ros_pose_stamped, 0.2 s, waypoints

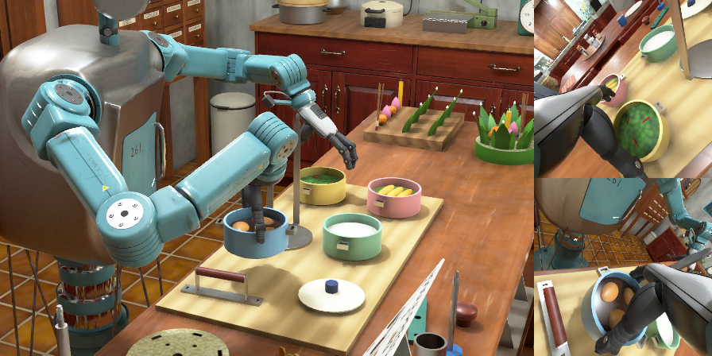R 431 -174 123, 3 -7 -100, -36 93 -7, 96, tips 16 -16 120, 21 115 117, 3 114 121. L 488 251 100, -7 2 -100, -94 32 8, 96, tips 15 36 106, 21 -130 107, 4 -130 108. Base. Camera 726 -1499 749, -19 91 -36, 98 20 0
right_pose: {position: {x: 0.4308, y: -0.1736, z: 0.1225}, orientation: {x: -0.185, y: 0.982, z: -0.035, w: 0.007}}
right_gripper: {position: 0.0960}
right_thumb: {thumb_x: 0.0156, thumb_y: -0.0163, thumb_z: 0.1201}
right_index: {index_x: 0.0212, index_y: 0.1152, index_z: 0.1172}
right_middle: {middle_x: 0.0034, middle_y: 0.1144, middle_z: 0.1206}
left_pose: {position: {x: 0.4879, y: 0.2506, z: 0.0998}, orientation: {x: 0.580, y: -0.814, z: -0.030, w: 0.023}}
left_gripper: {position: 0.0960}
left_thumb: {thumb_x: 0.0148, thumb_y: 0.0361, thumb_z: 0.1060}
left_index: {index_x: 0.0211, index_y: -0.1299, index_z: 0.1069}
left_middle: {middle_x: 0.0039, middle_y: -0.1301, middle_z: 0.1081}
base: {forward: 0.0000, left: 0.0000, turn_left: 0.000}

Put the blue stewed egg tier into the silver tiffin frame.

right_pose: {position: {x: 0.4301, y: -0.1727, z: 0.1583}, orientation: {x: -0.104, y: 0.994, z: -0.035, w: 0.003}}
right_thumb: {thumb_x: 0.0155, thumb_y: -0.0023, thumb_z: 0.1239}
right_index: {index_x: 0.0212, index_y: 0.1078, index_z: 0.1203}
right_middle: {middle_x: 0.0042, middle_y: 0.1070, middle_z: 0.1217}
left_pose: {position: {x: 0.4875, y: 0.2507, z: 0.1000}, orientation: {x: 0.580, y: -0.814, z: -0.030, w: 0.022}}
left_thumb: {thumb_x: 0.0142, thumb_y: 0.0368, thumb_z: 0.1063}
left_index: {index_x: 0.0210, index_y: -0.1297, index_z: 0.1070}
left_middle: {middle_x: 0.0040, middle_y: -0.1296, middle_z: 0.1086}
base: {forward: -0.0002, left: 0.0000, turn_left: 0.000}
